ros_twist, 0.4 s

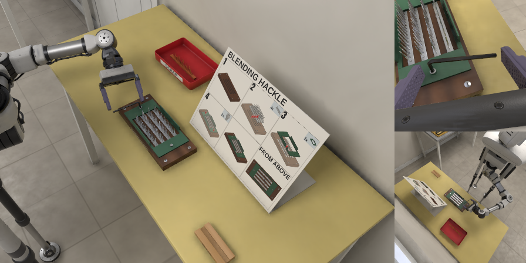R 617 51 65, -20 -80 -56, -98 18 8, 105. Base. Camera 298 -818 1008, 37 51 -78, 81 -58 0

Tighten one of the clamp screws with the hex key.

twist: {linear: {x: 0.000, y: 0.002, z: 0.037}, angular: {x: 0.66, y: 0.44, z: 0.65}}
gripper: {position: 0.076}
cmd_vel: {linear: {x: 0.000, y: 0.000}, angular: {z: 0.000}}
